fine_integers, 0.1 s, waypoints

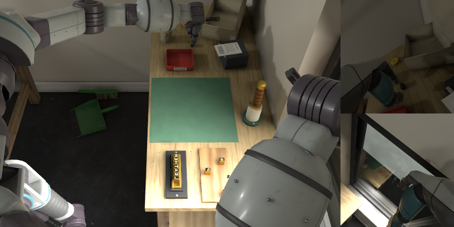R 757 -277 589, 0 0 -100, 100 0 0, 119, tips 21 -14 152, 30 130 154, 6 130 155. L 707 743 66, 0 -2 -100, -2 -100 2, 16, tips 22 -33 153, 23 -83 155, 9 -54 92. Base. Camera 344 -610 1244, 12 61 -78, 98 -18 1
75674,-27678,58929,22194,22226,-35,11900,2126,-1358,15191,2995,12957,15361,573,13026,15452,70708,74258,6637,31210,-379,-19,1568,2188,-3274,15292,2270,-8348,15492,894,-5416,9224,0,0,0

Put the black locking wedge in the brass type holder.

75567,-27648,59063,22194,22229,-23,11900,2124,-1353,15192,2996,12954,15362,572,13023,15453,70743,74202,6144,31309,-436,47,1594,2172,-3282,15291,2330,-8262,15419,891,-5433,9190,17,24,-9
